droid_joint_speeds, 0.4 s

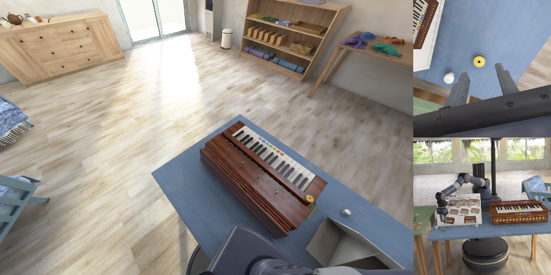R joints 49 77 26 0 77 12, 500 -503 96, 0 1 -100, 88 48 0, 46. Torso joints 495. Base. Camera 2 198 775, 50 38 -78, 61 -79 0

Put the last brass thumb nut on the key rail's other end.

[0.02, 0.18, -0.22, 0.00, 0.03, -0.12, 0.58, 0.000, 0.000, 0.000, 0.000]
